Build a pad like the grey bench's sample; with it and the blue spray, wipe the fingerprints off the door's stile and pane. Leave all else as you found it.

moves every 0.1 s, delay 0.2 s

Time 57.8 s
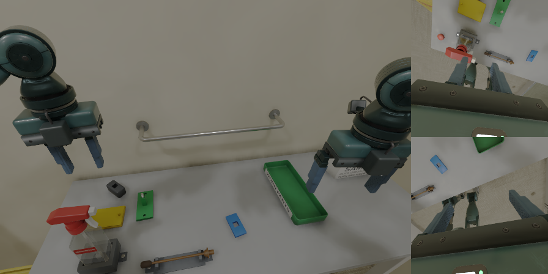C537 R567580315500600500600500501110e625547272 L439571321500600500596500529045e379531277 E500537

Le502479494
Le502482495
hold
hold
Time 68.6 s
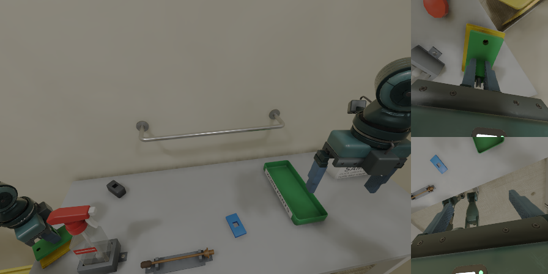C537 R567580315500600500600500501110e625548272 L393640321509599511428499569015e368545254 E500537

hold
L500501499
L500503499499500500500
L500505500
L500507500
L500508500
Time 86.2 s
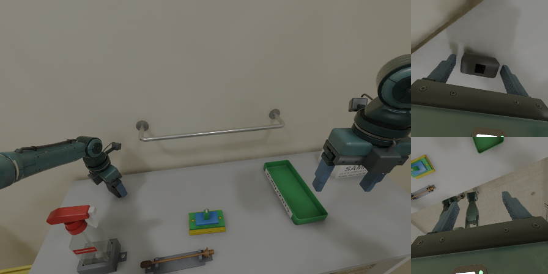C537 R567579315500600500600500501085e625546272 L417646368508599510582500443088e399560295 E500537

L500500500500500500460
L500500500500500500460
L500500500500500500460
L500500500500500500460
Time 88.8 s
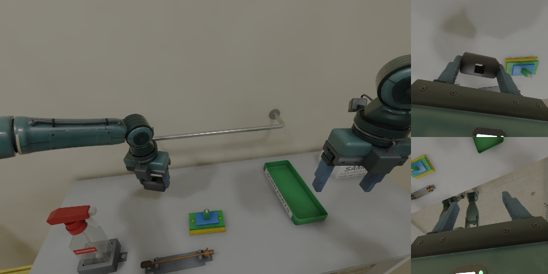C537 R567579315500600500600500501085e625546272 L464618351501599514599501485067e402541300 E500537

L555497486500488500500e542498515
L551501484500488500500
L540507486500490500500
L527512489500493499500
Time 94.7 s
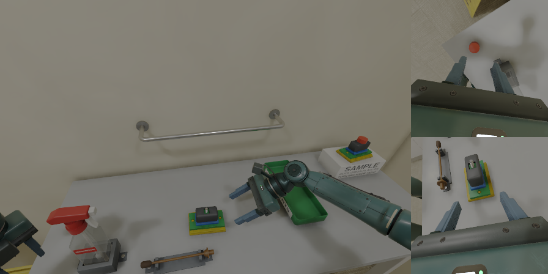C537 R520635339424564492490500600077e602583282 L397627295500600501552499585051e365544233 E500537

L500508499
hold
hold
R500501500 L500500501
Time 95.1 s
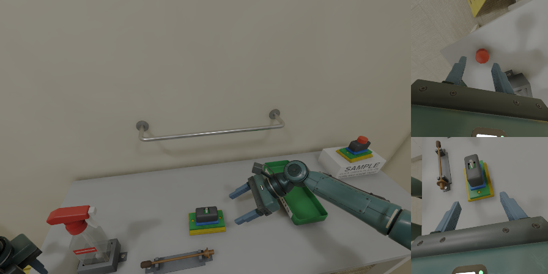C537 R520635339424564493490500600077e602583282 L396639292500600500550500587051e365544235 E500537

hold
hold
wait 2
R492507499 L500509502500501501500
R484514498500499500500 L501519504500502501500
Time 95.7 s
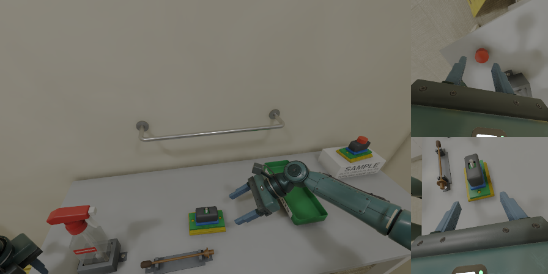C537 R520635339424564493490500600077e602583282 L396639292500600500550500587051e365544236 E500537

R481517497 L500522504
R483516498500499500500 L500519502
R484515498 L500512500
R485513498
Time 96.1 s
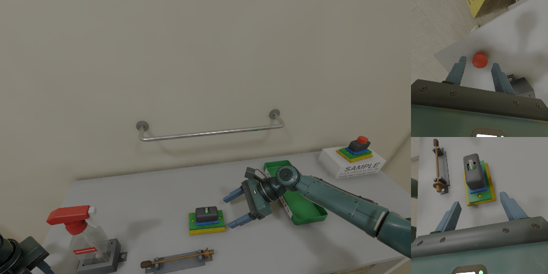C537 R514640338424564492489500599077e598586283 L396646293500600500551500586051e365545241 E500537

R491507499
R497502500
hold
R500500500500500499460 L500500500500500500460
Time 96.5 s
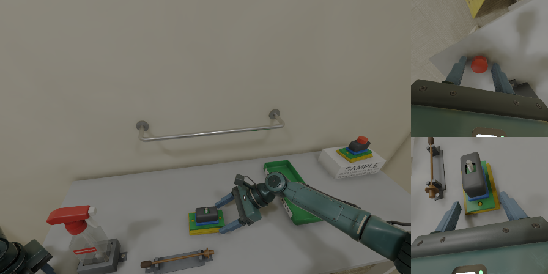C537 R508645338424564491489500599077e593589284 L396649294500600500551500586051e365546244 E500537

R500500500500500499460 L500500500500500500460
R500500500500500500460 L500500500500500500460
R501500500500500500460 L500500500500500500464
R501500500500500500460
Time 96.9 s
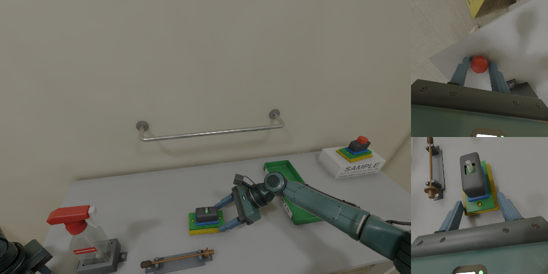C537 R508645338424565491489500599062e593589284 L396649294500600500551500586036e365546244 E500537

R500500500500500500490
R500500500500500500490
R500500500500500500490
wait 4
L501481500
L502461501
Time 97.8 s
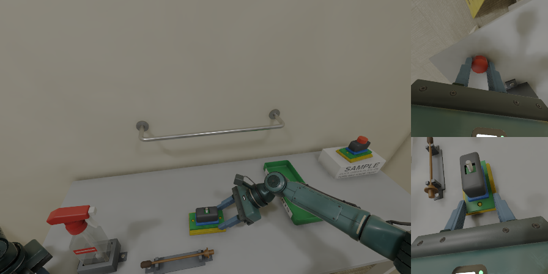C537 R508645338424565491489500599053e593589284 L396649294500600500551500586030e365546244 E500537

L505451502500499500500
L508447503
L510444505499498500500
L512443506499497500500
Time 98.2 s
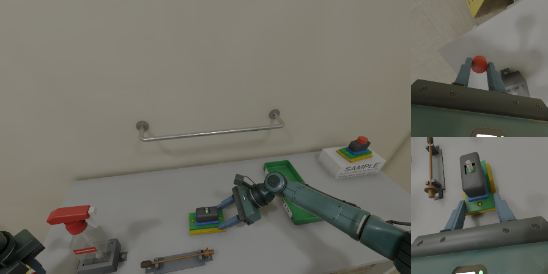C537 R508645338424565491489500599053e593589284 L397635294500600501551500586030e365544236 E500537

L515444507499497500500
L518444508500497499500
L522447510500497499500
L527449512499497500500
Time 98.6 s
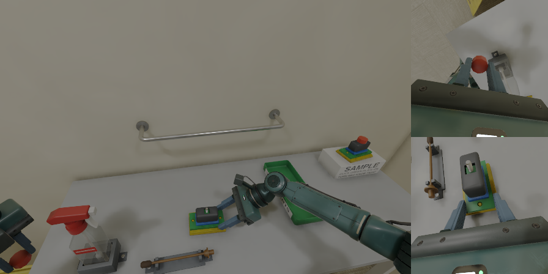C537 R508645338424565491489500599053e593589284 L402610296499600500548500588030e365543232 E500537

L534456514499497500500
L541462517500496500500
L546472519500495500500e513481553
L550482521500495500500e519479556
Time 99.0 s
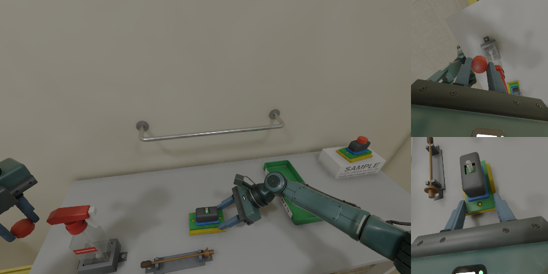C537 R508645338424565491489500599053e593589284 L414588301500600500543500590030e365540244 E500537

L552493522500496500500e524481555
L553503522500496500500
L552512522500496500500
L551518522501496499500
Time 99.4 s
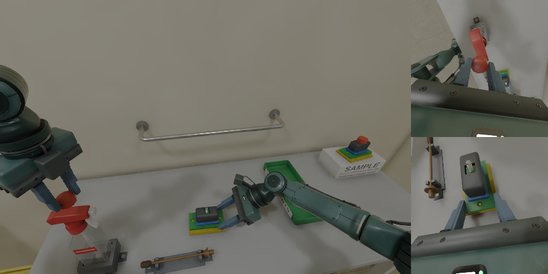C537 R508645338424565491489500599053e593589284 L435580310499600500537500593030e373532268 E500537

L550523521501496499500
L548527521501496500500
L546530521501497500500
L545533521501497499500e542512530
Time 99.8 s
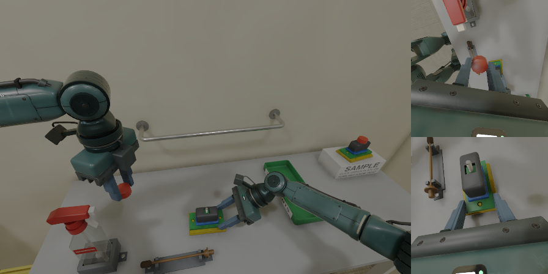C537 R508645338424565491489500599053e593589284 L458587319499600500531500595030e389531289 E500537

L543535521500497499500
L542537522501497500500
L541539521501497500500
L538540520501497499500
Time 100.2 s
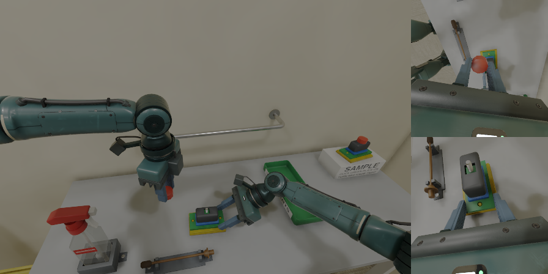C537 R508645338424565491489500599053e593589284 L478601328499600500526500596030e408536303 E500537

L530539516501498499500
L520534511501499500500e524518504
L509520506e514510502
L502507503e503503500
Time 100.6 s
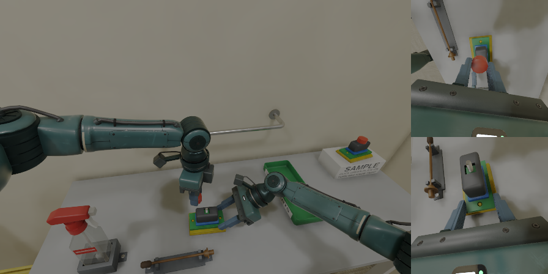C537 R508645338424565491489500599053e593589284 L495617336500600500522500597030e426547310 E500537

Le500500500
hold
L500501500
L504506500
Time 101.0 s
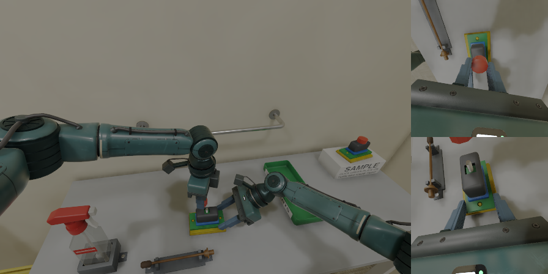C537 R508645338424565491489500599053e593589284 L497622338499600501522499598030e430549310 E500537

L508511499499499499500
L508513499
L506512499
L503508499
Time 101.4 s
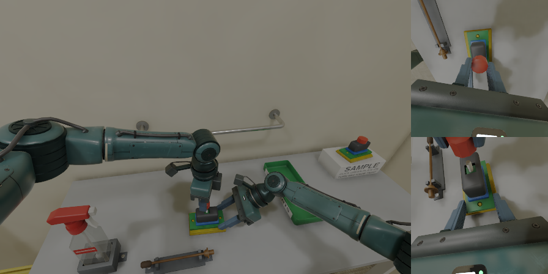C537 R508645338424565491489500599053e593589284 L499625338500600500521500598030e431551310 E500537

hold
hold
hold
L501500500
L501501500
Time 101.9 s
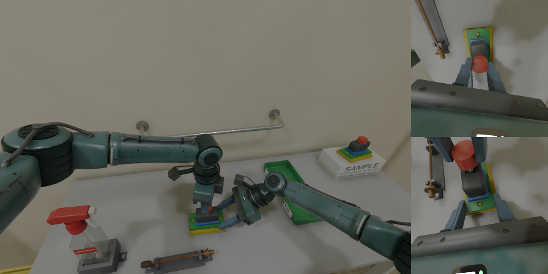C537 R508645338424565491489500599053e593589284 L501628338500600500521500598030e433553310 E500537

L501505500
L500509500
L500508500
hold
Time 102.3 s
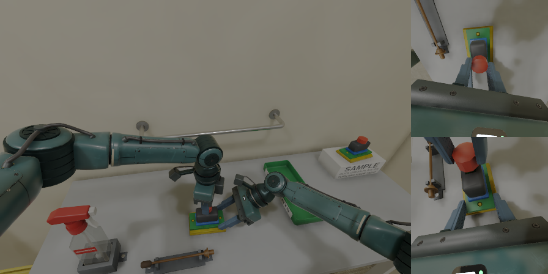C537 R508645338424565491489500599053e593589284 L501629338500600500521500598030e433553310 E500537

hold
hold
L500501500500524500500e503498501
L500501500500547500500
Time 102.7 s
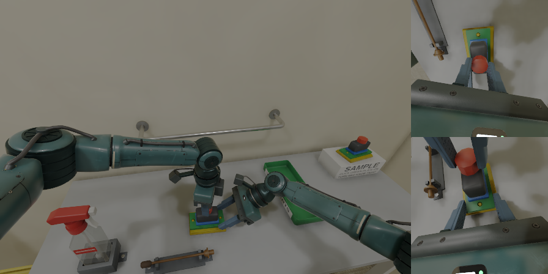C537 R509645338424565491489500599053e593589284 L501631338500600500521500598030e434554310 E500537

L500501500500555500500
L500501500500556499500e502497501
L500501500500556499500
L500501500500556499500
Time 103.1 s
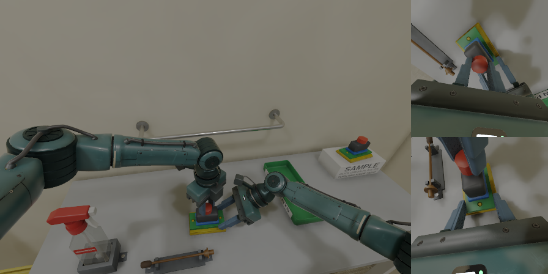C537 R508645338424565492489500599053e593589284 L501631338500600500576500565030e434554310 E500537

L500501500500556499500e500499500
L500501500500556499500
L500501500500556498500e501498501
L500501500499555498500
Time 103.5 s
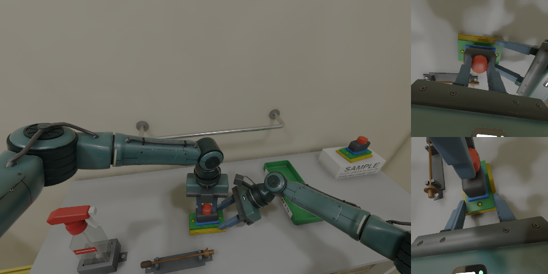C537 R508645338424565492489500599053e593589284 L501631338499600500599501486030e434553310 E500537

L500501500499556498500
L500501500499556498500e499501500
L500501500499555498500
L500501500499555499500e500500500
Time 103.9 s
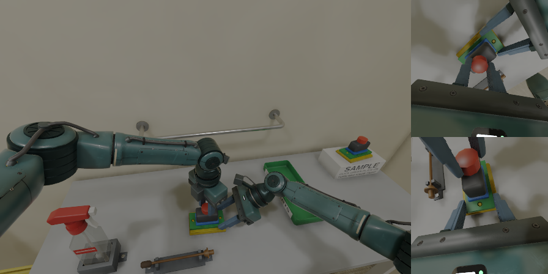C537 R508645338424565491489501599053e593589284 L501631338499600501556501417030e435552310 E500537

L500501500499556499500
L500501500499556499500e500499500
L500501500499555499500
L500501500499555500500e501499500
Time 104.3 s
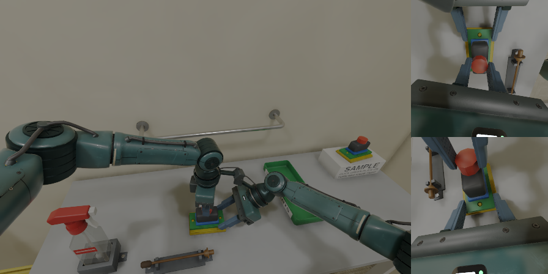C537 R508645338424565491489501599053e593589284 L501631338500600501476501403030e434552311 E500537

L500501500499556500500
L500501500499556500500e501498500
L500501500499555500500
L500501500500556500500
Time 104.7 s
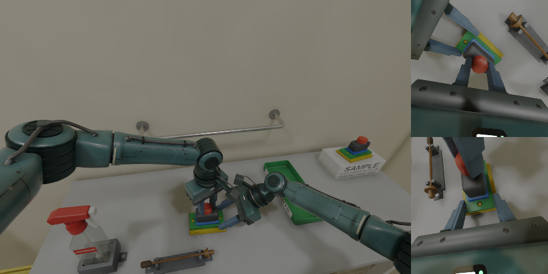C537 R508645338424565491489501599053e593589284 L501631338500600501412501453030e434551311 E500537

L500501500500555500500e501499500
L500501500500551500500
L500501501500532500500
L500501501500512500500
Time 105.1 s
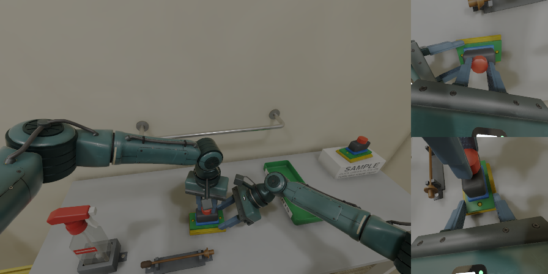C537 R508645338424565492489500599053e593589284 L501631338500600501406500533030e435551311 E500537

hold
hold
L500500500
L500499499500499500513
hold
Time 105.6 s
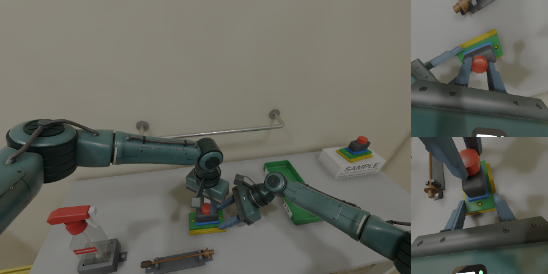C537 R508645338424565491489500599053e593589284 L501631338500600500414499551030e435551311 E500537

L500499500500500500500
hold
L500500500500496500500
L500500500500477500500e499496500
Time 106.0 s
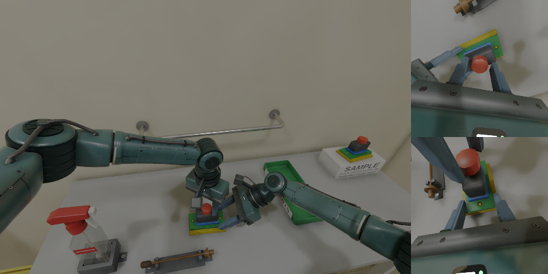C537 R508645338424565491489500599053e593589284 L501631337500600500414499551043e435551311 E500537

L500500500500456500500
L500500500500446501500
L500500500500444501500
L500500500500445501500e501500500
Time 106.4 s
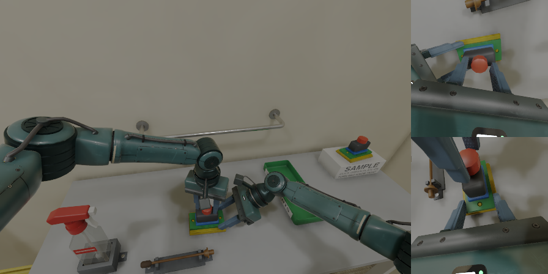C537 R508645338424565491489500599053e593589284 L501630337500600501402500519043e435550311 E500537

L500500500500445501500
L500500500500444501500
L500500500500444501500e500500500
L500500500500445501500
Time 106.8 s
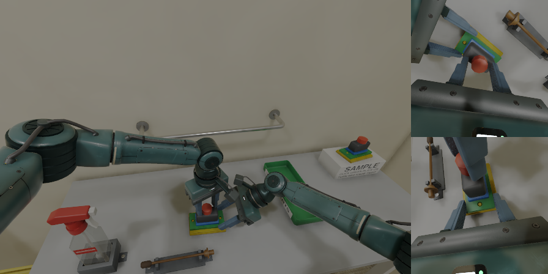C537 R508645338424565491489500599053e593589284 L501631337500600500420500440043e435551311 E500537

L500500500500445501500
L499500500500444501500e500501500
L500500500500444500500
L501500500500445500500e499498500
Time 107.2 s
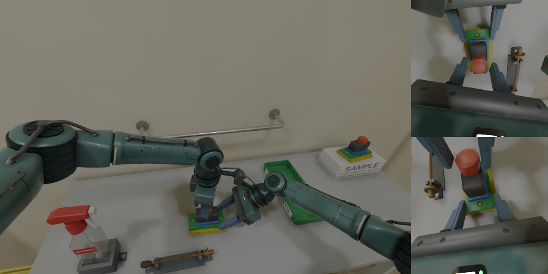C537 R508645338424565491489500599053e593589284 L501630337499600500491500400043e435552310 E500537

L500500500500445501500
L500500500500444501500
L500500500500444501500
L500500500500445501500e500501500
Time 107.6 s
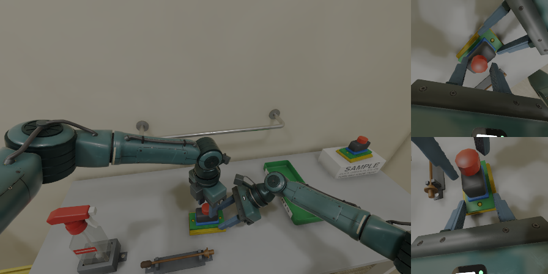C537 R508645338424565491489500599053e593589284 L501630337500600500568500427043e434551310 E500537

L500501500500445501500
L500500500500445501500
L500500500500444501500e498500499
L500500500500444500500
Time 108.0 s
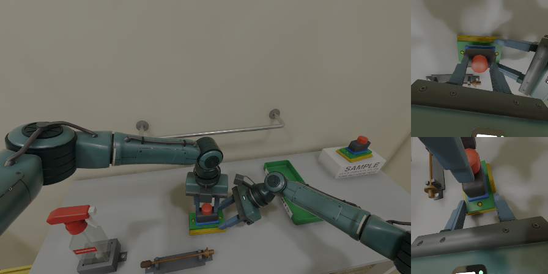C537 R508645338424565491489500599053e593589284 L501630337500600500600500502043e434552310 E500537

L500500500500444500500
L500500500500445501500e500500500
L500500500500448501500
L500500500500468501500
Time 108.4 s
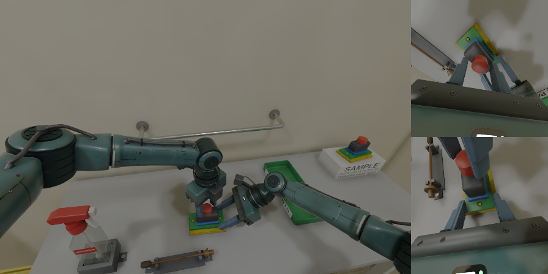C537 R508645338424565491489500599053e593589284 L501631337500600500566500576043e434554310 E500537

L500500500500489500500
hold
L500500500500500500460
L500500500500500500460
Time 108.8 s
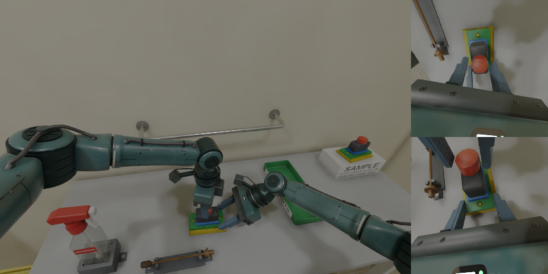C537 R508645338424565491489500599053e593589284 L501631337500600500522500598043e434554310 E500537

L500500500500500500462
hold
hold
hold
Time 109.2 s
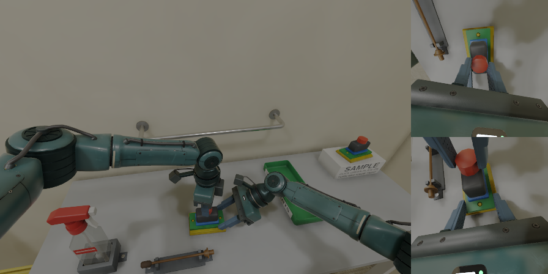C537 R508645338424565491489500599053e593589284 L501631337500600500521500598031e434554310 E500537

L500500500500524500500
L500500500500547500500e500497500
L500500500500555499500
L500500500500555499500e499497500
L500500500500555499500
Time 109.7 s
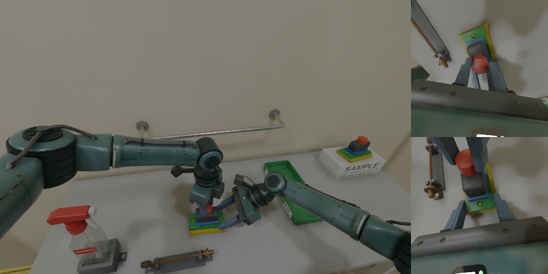C537 R508645338424565491489500599053e593589284 L501631337500600500553500585031e434553310 E500537

L500500500500556499500e499497500
L500500500500556498500
L500500500499555498500
R500500500 L501500500499555498500e499497500
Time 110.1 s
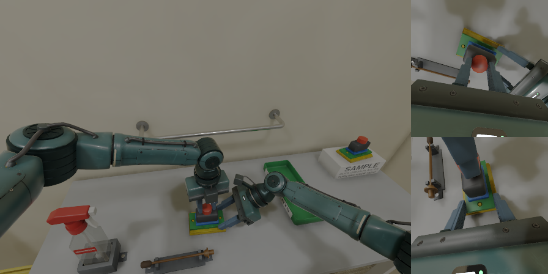C537 R508645338424565491489500599053e593589284 L501630337499600500598501517031e434552310 E500537

L501501500500555498500
L501501499499556498500
L500500499499556498500e498498500
L500500499499555498500
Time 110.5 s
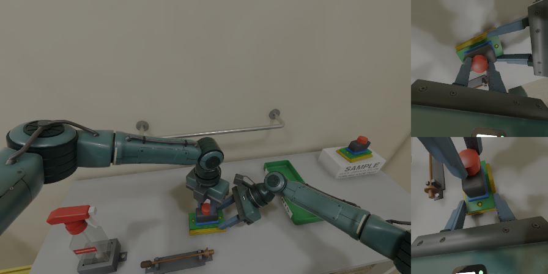C537 R508645338424565491489500599053e593589284 L501630338499600501579502439031e435552311 E500537

L500501499498555499500
L500501499498556499500e501501500
L500501499498555499500
L500501499499555499500
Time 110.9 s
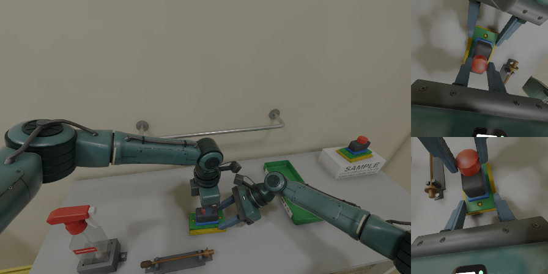C537 R508645338424565491489501599053e593589284 L501630338499600501507501400031e435551311 E500537

L500501499499556500500e501500500
L500501500499556500500
L500501500499555500500e501498500
L500501500499556500500
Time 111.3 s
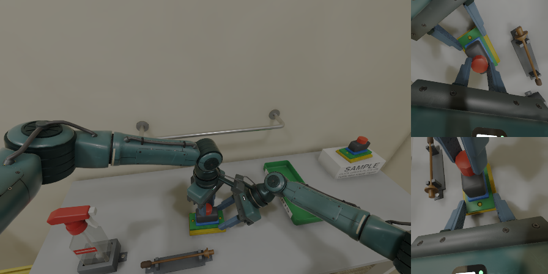C537 R508645338424565491489500599053e593589284 L501631338500600502430501428031e434551311 E500537

L500500500499556500500
L500500500499555500500e501498500
L500501500500552500500
L500500500500532500500
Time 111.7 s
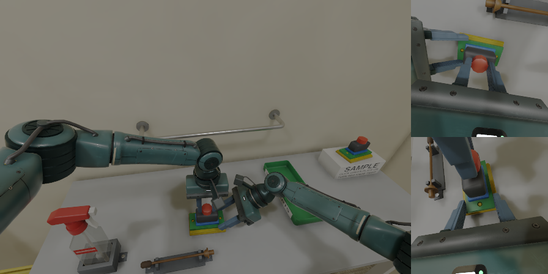C537 R508645338424565491489500599053e593589284 L501631337500600501400500503031e434551311 E500537

L500500500500512500500
hold
hold
hold
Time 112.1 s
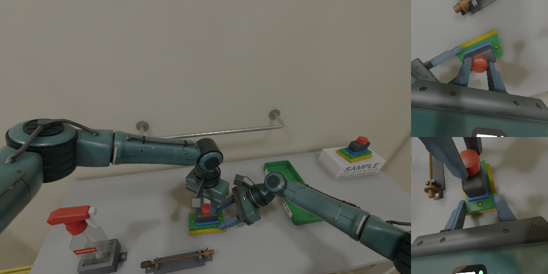C537 R508645338424565491489500599053e593589284 L501631337500600501414499551031e435551311 E500537

L500499499500499500512
hold
L500499500500500500500
hold
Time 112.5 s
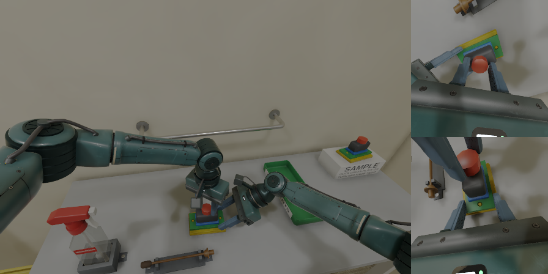C537 R508645338424565491489500599053e593589284 L501631337500600501414499550041e435551311 E500537

L500500500500496500500
L500500500500477500500
L500500500500456501500e500499500
L500500500500446501500
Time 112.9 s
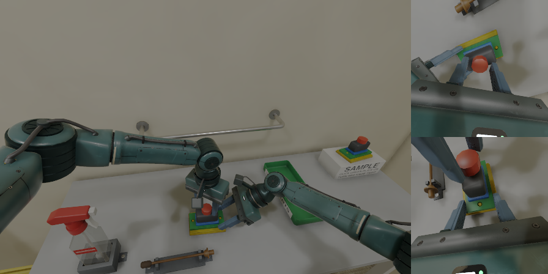C537 R508645338424565491489500599053e593589284 L501631337500600501411500545043e435551311 E500537

L500500500500445501500e500499500
L499501500500445501500
L500500500500445501500
L500500500500444501500e501501500
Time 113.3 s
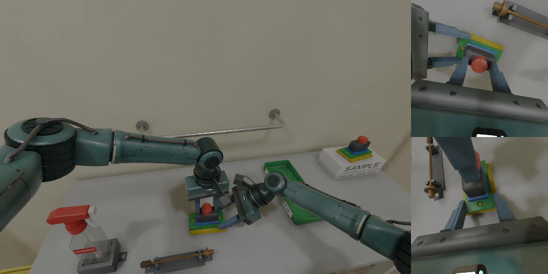C537 R508645338424565491489500599053e593589284 L501630337499600500405500467043e435550311 E500537

L500500500500445501500
L500500500500445501500e500499500
L500500500500444501500
L500500500500445501500
